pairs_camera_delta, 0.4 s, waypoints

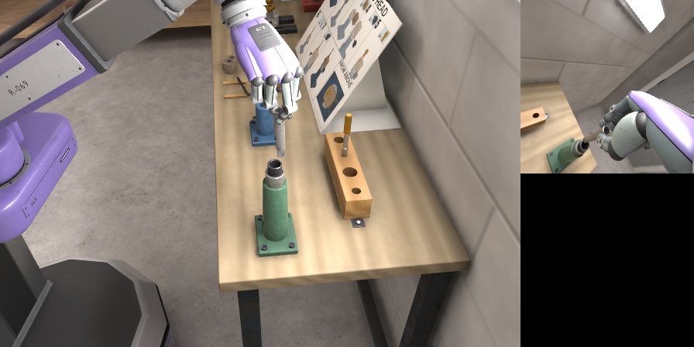R 29 -96 737, 4 74 67, 55 55 -63, 10, tips 15 34 122, 23 58 122, 6 61 123, -8 29 64, -17 31 57. Camera 705, -3 -74 -67

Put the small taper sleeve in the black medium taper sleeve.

position x=-8 y=+3 z=-1 rotation rx=-0.1 ry=+2.2 rz=+2.5 grip=-10 thumb thumb_x=+1 thumb_y=+12 thumb_z=-4 index index_x=-1 index_y=-5 index_z=-1 middle middle_x=+0 middle_y=-6 middle_z=-2 ring ring_x=+0 ring_y=+0 ring_z=-1 little little_x=+1 little_y=+0 little_z=+1
